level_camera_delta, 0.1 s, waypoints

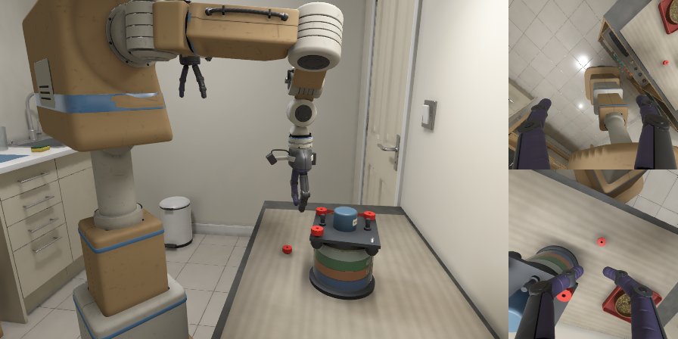R 113 299 783, 0 100 0, -16 0 99, 29, tips 0 -23 146, 0 23 147. L -215 24 1126, 0 100 0, 66 0 -76, 126, tips 0 75 146, 0 -74 147. Base. Camera 467, 0 25 97, 100 2 0

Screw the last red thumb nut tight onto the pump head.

R483534513500454500499t500500500i500499500 L500500500 B500500500
